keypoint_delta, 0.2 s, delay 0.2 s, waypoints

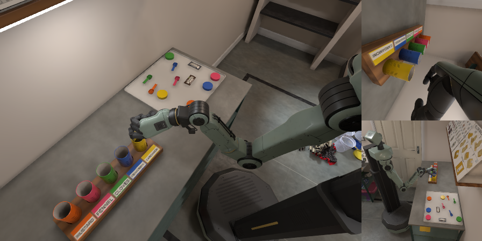R -144 649 428, -65 46 60, -68 -1 -73, 29, tips 22 23 129, 22 89 130, 8 52 89, -13 48 79. Base. Camera 822, 3 83 56, 100 -4 0

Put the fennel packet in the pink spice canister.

R519463598577560488567561515t500500500m500500500r500500500 B500500500
